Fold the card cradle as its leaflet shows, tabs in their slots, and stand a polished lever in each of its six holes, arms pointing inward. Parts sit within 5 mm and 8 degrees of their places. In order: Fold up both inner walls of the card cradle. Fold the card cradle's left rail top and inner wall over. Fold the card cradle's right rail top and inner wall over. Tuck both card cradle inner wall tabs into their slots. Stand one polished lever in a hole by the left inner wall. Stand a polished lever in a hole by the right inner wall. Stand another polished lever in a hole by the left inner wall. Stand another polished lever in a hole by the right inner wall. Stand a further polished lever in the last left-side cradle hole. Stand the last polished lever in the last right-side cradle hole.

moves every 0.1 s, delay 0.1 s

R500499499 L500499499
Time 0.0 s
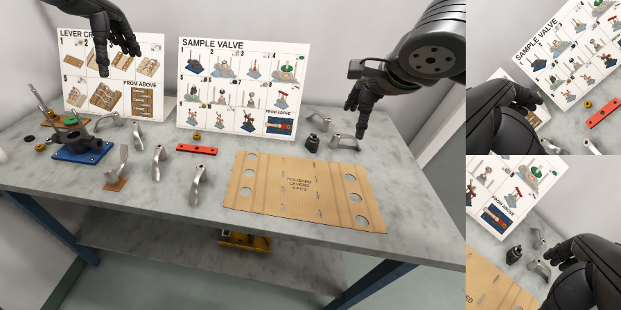C544 R558562337500600500520500598080t513490603i518589604m503590605r489590602l476588586e609530262 L447536345500600500481500402081t513510603i518411604m503410605r489410602l476412586e393506266

B501495500
B502482501
B504467501
B505457501
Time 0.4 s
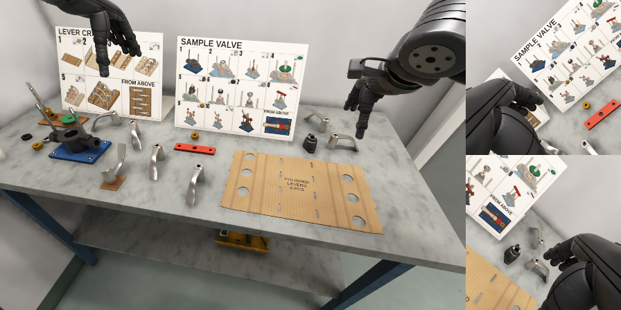C544 R559561337501600500520500598080t513490603i518589604m503590605r489590602l476588586e610530262 L448537345501600500480500402081t513510603i518411604m503410605r489410602l476412586e394506267

B505456501
L502499498 B504464502
B503479501
hold
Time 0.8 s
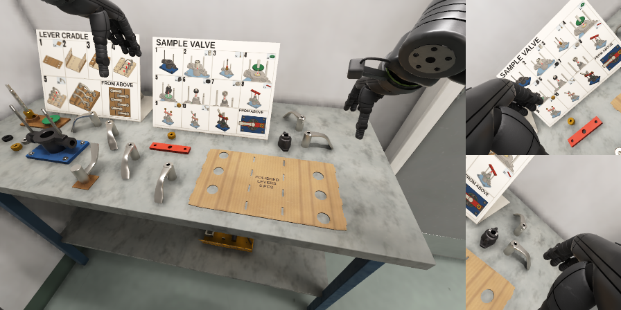C544 R557562337499600500520500598080t513490603i518589604m503590605r489590602l476588586e605530263 L447535345499600500481500402081t513510603i518411604m503410605r489410602l476412586e389506267

hold
R496499499
hold
hold
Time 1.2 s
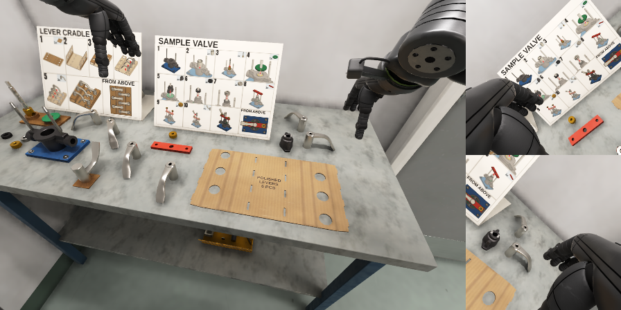C544 R558561337500600500520500598080t513490603i518589604m503590605r489590602l476588586e610530262 L447536345501600500480500402081t513510603i518411604m503410605r489410602l476412586e394506266

hold
hold
hold
hold
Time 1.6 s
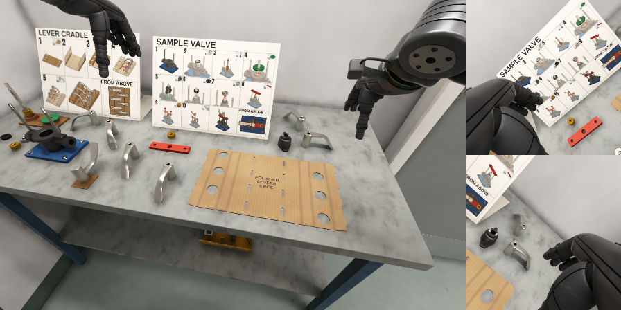C544 R558562337500600500520500598080t513490603i518589604m503590605r489590602l476588586e609530262 L447536345500600500480500402081t513510603i518411604m503410605r489410602l476412586e393506266

hold
hold
hold
Li499500500m500506500r500501500
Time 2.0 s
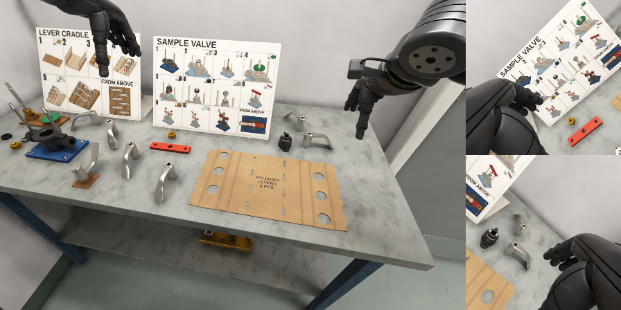C544 R558562337500600500520500598080t513490603i518589604m503590605r489590602l476588586e609530262 L447536345500600500480500402081t513510603i518411604m503410605r489410602l476412586e393506266

Li498500500m500528495r500517501l501507503
Li496500500m501547477r501544490l503531505
Li496500500m502542464r502552464l506551488
Lm502522468r502535457l505544464
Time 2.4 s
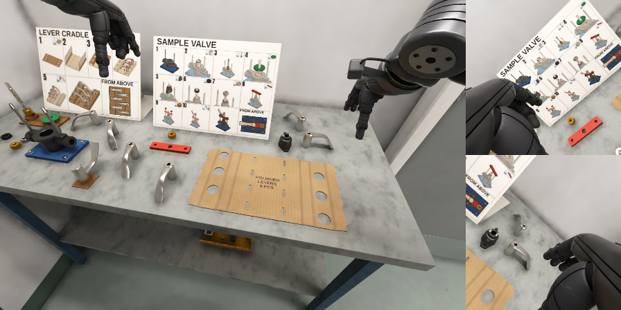C544 R558562337500600500520500598080t513490603i518589604m503590605r489590602l476588586e609530262 L447536345500600500480500402067t513510603i515411604m503451591r490444598l478435591e393506266

Lr501511469l504520461
Lm500502494r500500487l500502478
Lm500500495r500500495l500499493
Lr500500497
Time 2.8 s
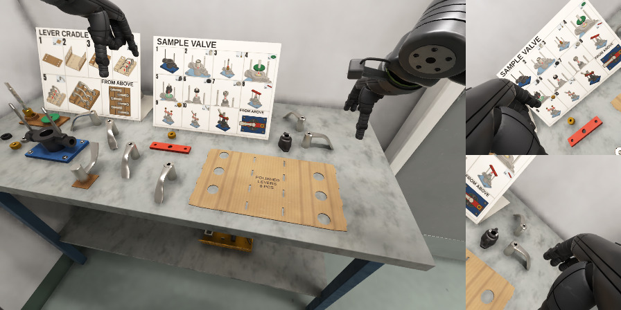C544 R558562337500600500520500598080t513490603i518589604m503590605r489590602l476588586e609530262 L447536345500600500480500402060t513511603i513412604m505464566r491466558l482467552e393506266

L498499498
L492498498500499500500
L482498497501498499500e493504492
L471498496501497498500e488507486
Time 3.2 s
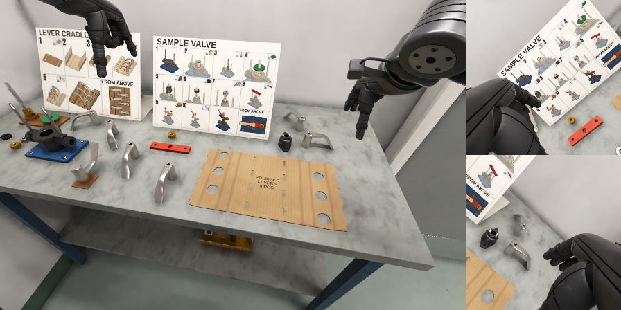C544 R558562337500600500520500598080t513490603i518589604m503590605r489590602l476588586e609530262 L446536345500600500481500402060t513511603i513412604m505463562r491467556l482467550e392506266

L461499495502496497500e483511481
L453500493502496496500e480516477
L448504491501496494500e477522475
L445510489501497493500e474529474
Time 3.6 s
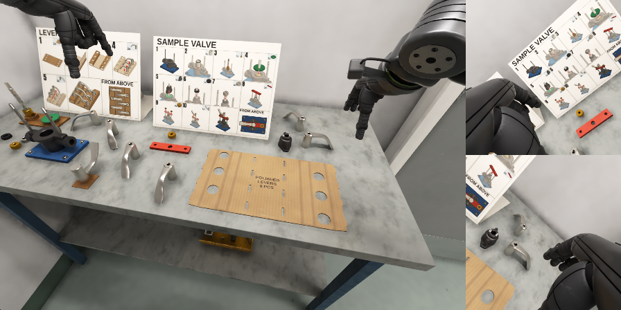C544 R558562337500600500520500598080t513490603i518589604m503590605r489590602l476588586e609530262 L433536344504600502485503401060t513511603i513412604m505463562r491467556l482467550e387510260

L447517488500499491500e473535475
L452524488500502490500e474541478
L461531489500505489500e476547484
L474538492500509488500e479552492
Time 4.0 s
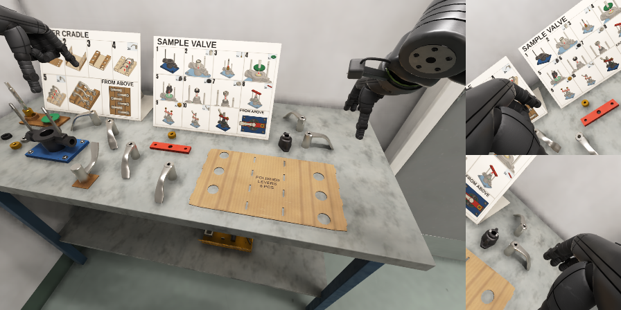C544 R558562337500600500520500598080t513490603i518589604m503590605r489590602l476588586e609530262 L417541341515599503486505401060t513511603i513412604m505463562r491467556l482467550e378521252

L489542496500513488500e483554501
L507543501500517489500e488553512
L524541505501522490500e493551523
L540536508503525492500e498546533
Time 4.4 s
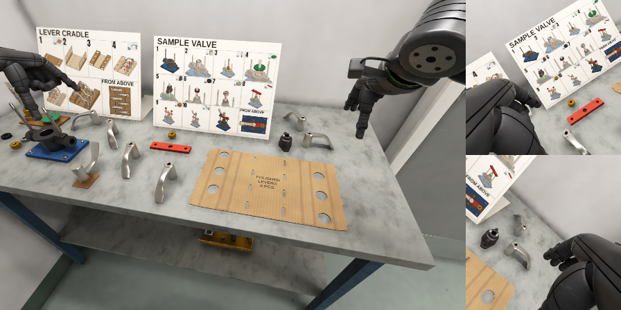C544 R558562337500600500520500598080t513490603i518589604m503590605r489590602l476588586e609530263 L414554340529596500473508404060t513511603i513412604m505463562r491467556l482467550e372538250

L553529510505528495500
Re499500501 L562522509506530498500e510531546
Re500500500 L567515507507531501500e514520548
L568508504509531503500e518508548
